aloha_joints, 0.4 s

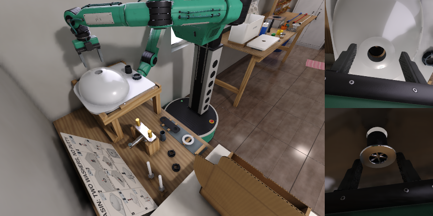R joints 30 -4 -19 36 10 89 -7, 696 -119 241, 43 5 90, 13 -99 0, 62. L joints 96 -13 -100 42 102 -87 -39, 692 -148 377, 0 0 -100, -100 6 0, 78. Torso joints 704. Base. Camera 879 667 751, -43 -56 -70, -76 65 -5
[1.681, -0.224, -1.741, 0.736, 1.782, -1.516, -0.683, 0.71, 0.520, -0.068, -0.329, 0.629, 0.177, 1.550, -0.130, 0.56, 0.704, 0.000, 0.000, 0.000]

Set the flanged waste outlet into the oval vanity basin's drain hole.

[1.680, -0.225, -1.741, 0.736, 1.782, -1.516, -0.683, 0.71, 0.504, -0.061, -0.329, 0.665, 0.177, 1.531, -0.132, 0.45, 0.704, 0.000, 0.000, 0.000]
